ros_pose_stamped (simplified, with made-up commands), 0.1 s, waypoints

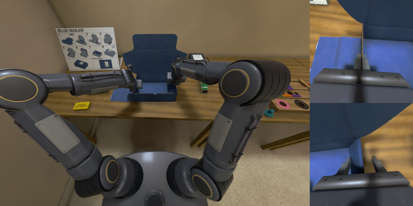R 588 -131 49, 45 -3 -89, -4 -100 1, 65. L 556 127 46, 60 -1 -80, -2 -100 0, 2. Base. Head 0 53. Camera 46 0 542, 60 0 -80, 0 -100 0
right_pose: {position: {x: 0.5876, y: -0.1309, z: 0.0495}, orientation: {x: 0.973, y: -0.018, z: 0.231, w: 0.010}}
right_gripper: {position: 0.0646}
left_pose: {position: {x: 0.5565, y: 0.1274, z: 0.0455}, orientation: {x: 0.949, y: -0.011, z: 0.315, w: 0.002}}
left_gripper: {position: 0.0024}
base: {forward: 0.0000, left: 0.0000, turn_left: 0.000}
head: {pan: -0.001, tilt: 0.926}

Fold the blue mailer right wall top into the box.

right_pose: {position: {x: 0.5841, y: -0.1356, z: 0.0415}, orientation: {x: 0.968, y: -0.022, z: 0.247, w: 0.021}}
right_gripper: {position: 0.0318}
left_pose: {position: {x: 0.5559, y: 0.1271, z: 0.0438}, orientation: {x: 0.951, y: -0.015, z: 0.309, w: 0.005}}
left_gripper: {position: 0.0000}
base: {forward: 0.0000, left: 0.0003, turn_left: 0.000}
head: {pan: 0.006, tilt: 0.925}
